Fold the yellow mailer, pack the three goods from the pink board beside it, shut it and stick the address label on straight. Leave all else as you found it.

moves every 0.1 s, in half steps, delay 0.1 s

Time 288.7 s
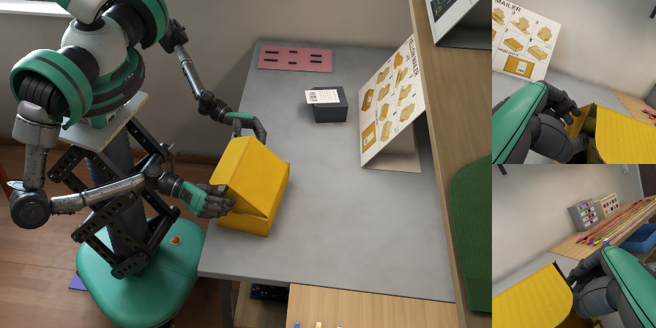C544 R488771494589541521532476408002t520540623i521560627m503553627r488555621l472549609e362751470 L506768550527542413405523481033t518478624i521429626m503432626r488435621l472439609e433738662

L492440507536500465500t499507500i500495500m500492500r500490500l501489500e517468521
L488426480557500448500t500496501i500500501m500496500l501493499
L484424469568500441500t501492501l501496499
L482436462567498449500
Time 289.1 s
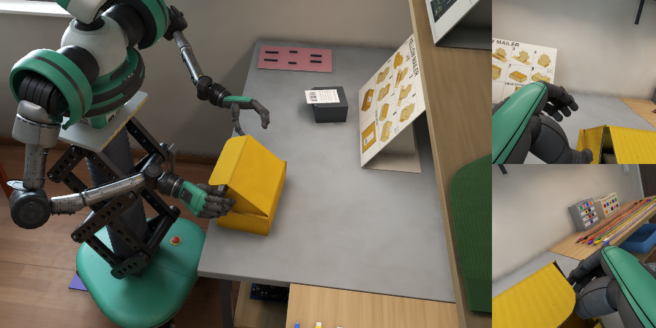C544 R488771494589542521532476408001t520540623i520559627m504553627r488554621l472549609e362751470 L505758556537554424412547490057t515492624i521420625m504420625r488422621l472420610e434730667

L479458452557496464500t500497500
Rt498513495i500490497m500498499r500499500 L479480437549496483500
L472496413542496498500e530588396
L461500386539496506500e529600352
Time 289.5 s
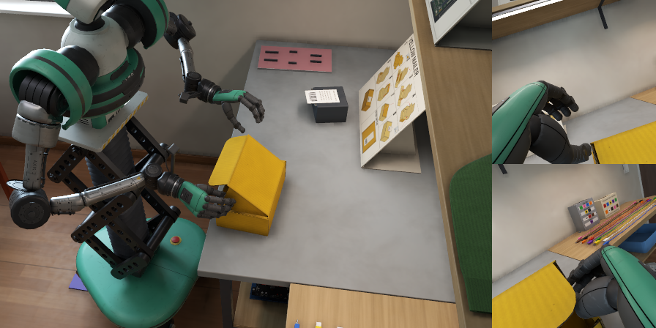C544 R488771494589542521532476408001t520540623i520559627m504554627r488554621l472549609e362751470 L502749548555568451428568512050t515486624i521421626m504420625r488420621l473418609e441738659

L451502360537494509500e520598309
L444504342534492512500e509576279
L449502362527492511500e500542308
Rt497512495r500499500 L467500422
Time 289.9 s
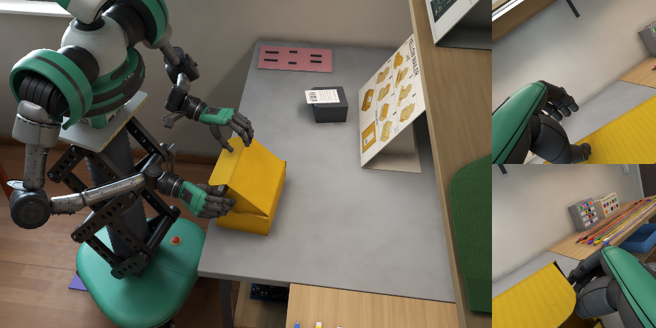C544 R488771494589542521532476408001t520541623i521560627m504554627r488553621l472549609e362751470 L492750522553580472424559526050t515486625i521421626m504420625r488420621l473418609e445757623

L489500478
hold
hold
L502500501500500500500
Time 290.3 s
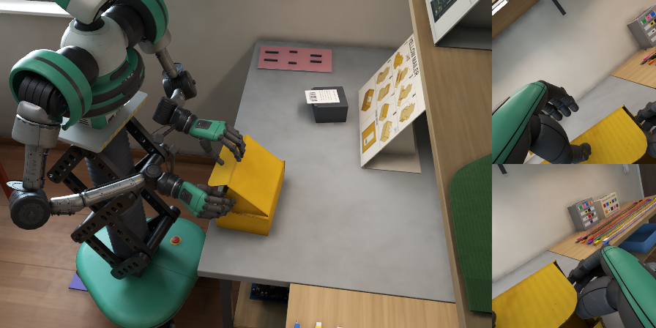C544 R488771494589542521532476408001t519541622i521560627m504554627r488552621l472549609e362751470 L488750513551583478422555528050t515486625i521421626m504420625r488420621l473418609e444759609

hold
Rt498507498i500494499m500499500 L500506500502494504500
Rt500501500i500499500m500499500 L502522501506484512500
Rt500499500i500501500m500501500r500501500l500501500 L503534500511478519500
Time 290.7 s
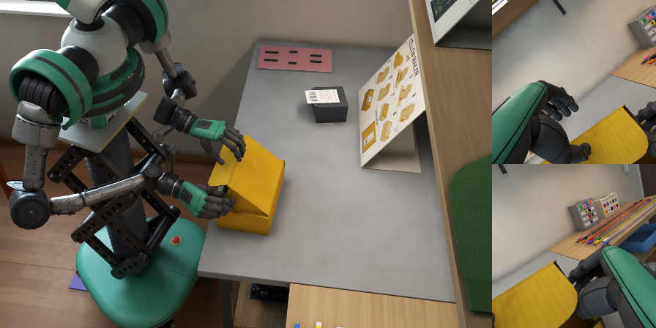C544 R488771494588542521533476408001t519541623i521560627m504554627r488552621l472549609e362751470 L488750513550584479421554528050t515486625i521421626m504420625r488420621l473418609e444759609

Rt500499500i500501500m500502500r500502500l500502500 L504534498511480524500
R501500498500496500500t500498499i500502499m500503499r500503500l500503500 L505528497510488529500
R503498497500492500500t500498500i500503500m500503500r500504500l500504500 L508522499509496533500
R501494496500488500500t499490500i500510499m500510499r500511500l500512501 L510518500507500529500t501503500
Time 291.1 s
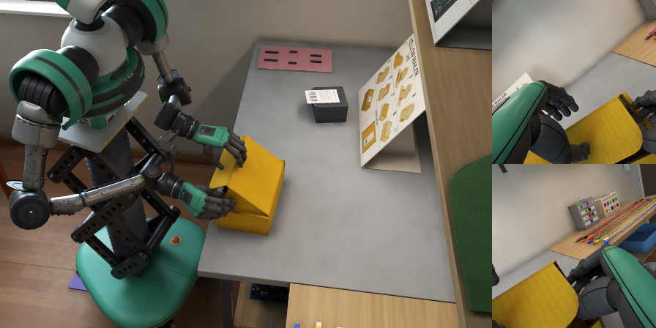C544 R488772494588542521533476409005t519539623i521562627m504556627r488554621l472551609e362750469 L488756513538592491410539520048t514484624i521421626m504420625r488420621l473418609e441759600

R501494496500486500500t497481501i500510499m500511499l499519500 L507514501503500518500t502504500
R491494495502478501500t497473501i500512499m500513499r500513500l500521500
R474494497500466503500t497469499i500513499m500513499r500514501l499519500
R459490480499464502500t499475499i500515499m500515500r500519501l500520499
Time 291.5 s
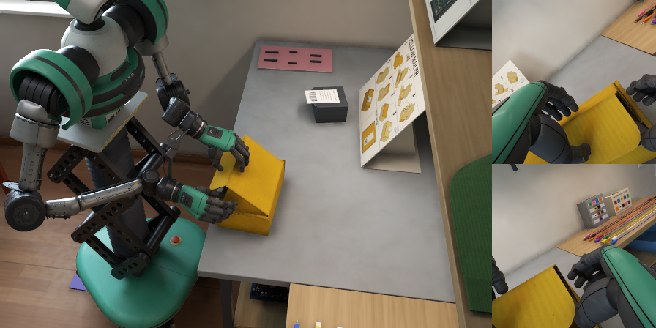C544 R487771493586541531543476413034t516521624i521573626m504567626r488566621l472569610e360747464 L488759513525597494406525521051t515486624i521421626m504420625r488420621l473418609e440759596

R452486441500478500500t500489500i500513500m500518500r500515501l501516499e438438466
R463480419497492503500t500501501r500513500e439452487
R483484435488498511500t500506501i500503500r500507499e473458476 Lt500500501
R513484462473494517500
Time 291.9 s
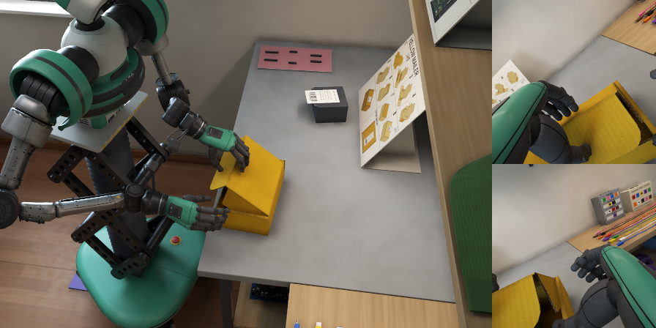C544 R479769484579543544557476421074t515499624i521589626m504587626r488586622l472591609e350734456 L488759513525597494406526521051t515487624i521421626m504420625r488420621l473418609e440759596

R540488473456482523500
R554488471442470525500
R561490472437462524500e574454452
R560490476437458524500e569472471
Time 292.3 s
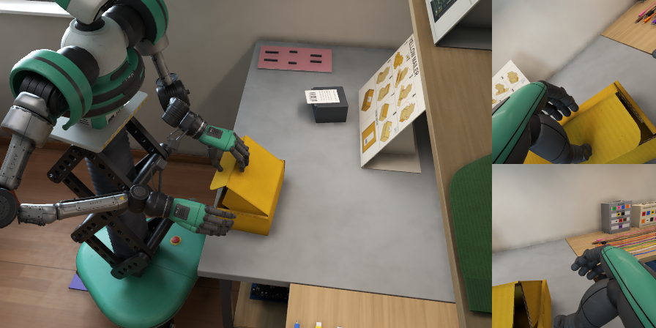C544 R484767477566565538570466437070t515504624i521589626m504589625r488590621l472591608e359723444 L488759513525597494406526521051t515487625i521421626m504420625r488420621l473418609e440759596

R559488484436456523500e573480479 Lt500499500
R561488488436454523500e579480481
R560490492434452521500 Lt500498499
R559492496432450515500
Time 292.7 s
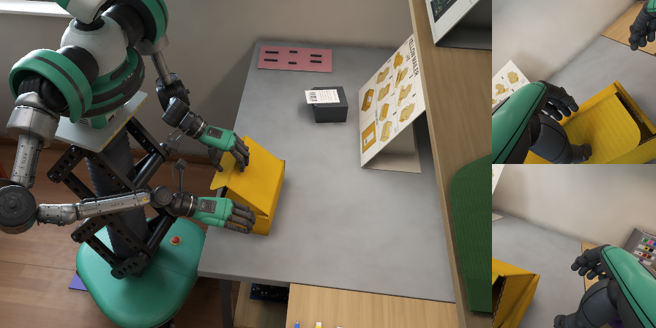C544 R495767473544587520589460478070t515504624i521590626m504589625r488590621l472591608e374719439 L488759513525597494406526521051t515487625i521421626m504420625r488420621l473418609e440759596

R558494501433444510500
R557500509437434511500
R560504518440424514500
R564510529442420518500 Lt499499500
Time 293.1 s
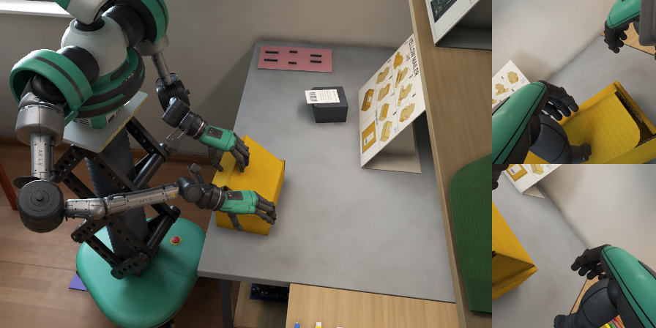C544 R507767472532594493591472531070t515504624i521590626m504589625r488590621l472591608e391713437 L488759513525597494406526521050t515486624i521421626m504420625r488420621l473418609e440759596

R564516539447422521500
R559522548456430523500
R550526553472440519500
R536530560497450510500
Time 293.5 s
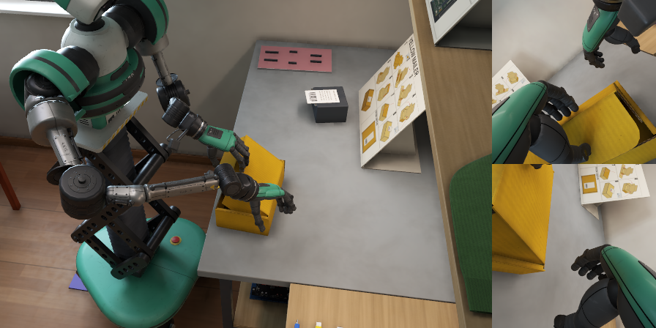C544 R519770478527593474562504578070t515504624i521590626m504589625r488590621l472591608e414708444 L488759513525597494406526521050t515486624i521421626m504420625r488420621l473418609e440759596

R524542566521458506500
R516564582536460506500
R513566582539464506500
R506542553526478503500
